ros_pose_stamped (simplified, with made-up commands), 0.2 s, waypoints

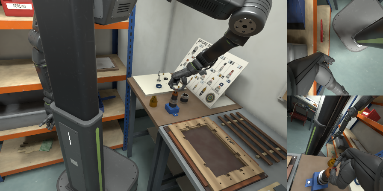R 228 -313 928, -14 -2 -99, -30 96 2, 4, tips 15 26 91, 15 49 92, 5 37 56, -8 35 50, -18 34 46. L -111 272 624, -81 -5 -58, -56 -18 81, 81, tips 13 10 103, 18 -89 104, 3 -90 105, -11 -90 102, -24 -88 86. Base. Camera -521 -512 1375, 75 37 -55, 49 -87 9
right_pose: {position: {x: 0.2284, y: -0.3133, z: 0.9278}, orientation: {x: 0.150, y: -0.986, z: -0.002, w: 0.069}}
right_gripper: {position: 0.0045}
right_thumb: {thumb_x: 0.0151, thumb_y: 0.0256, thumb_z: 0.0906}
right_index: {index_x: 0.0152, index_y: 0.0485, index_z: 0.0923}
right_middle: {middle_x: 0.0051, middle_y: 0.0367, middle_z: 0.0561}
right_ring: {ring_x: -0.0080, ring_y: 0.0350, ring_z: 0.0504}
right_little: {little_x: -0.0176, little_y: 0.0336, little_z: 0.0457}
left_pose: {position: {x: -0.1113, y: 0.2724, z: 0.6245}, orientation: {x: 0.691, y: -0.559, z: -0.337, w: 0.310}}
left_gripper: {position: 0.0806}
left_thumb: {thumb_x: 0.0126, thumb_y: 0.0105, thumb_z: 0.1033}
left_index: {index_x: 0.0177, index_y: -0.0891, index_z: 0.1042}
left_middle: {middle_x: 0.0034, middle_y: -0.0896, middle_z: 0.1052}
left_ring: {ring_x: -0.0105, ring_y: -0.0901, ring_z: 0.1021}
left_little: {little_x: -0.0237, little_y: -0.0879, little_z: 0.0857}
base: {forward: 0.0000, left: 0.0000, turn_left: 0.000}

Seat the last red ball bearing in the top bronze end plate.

right_pose: {position: {x: 0.2287, y: -0.3135, z: 0.9222}, orientation: {x: 0.150, y: -0.987, z: 0.001, w: 0.065}}
right_gripper: {position: 0.0000}
right_thumb: {thumb_x: 0.0153, thumb_y: 0.0295, thumb_z: 0.0890}
right_index: {index_x: 0.0156, index_y: 0.0453, index_z: 0.0905}
right_middle: {middle_x: 0.0050, middle_y: 0.0369, middle_z: 0.0557}
right_ring: {ring_x: -0.0081, ring_y: 0.0350, ring_z: 0.0503}
right_little: {little_x: -0.0178, little_y: 0.0338, little_z: 0.0454}
left_pose: {position: {x: -0.1116, y: 0.2724, z: 0.6245}, orientation: {x: 0.692, y: -0.559, z: -0.336, w: 0.310}}
left_thumb: {thumb_x: 0.0126, thumb_y: 0.0104, thumb_z: 0.1033}
left_index: {index_x: 0.0177, index_y: -0.0890, index_z: 0.1042}
left_middle: {middle_x: 0.0034, middle_y: -0.0895, middle_z: 0.1052}
left_little: {little_x: -0.0236, little_y: -0.0879, little_z: 0.0857}
base: {forward: -0.0001, left: 0.0001, turn_left: 0.000}
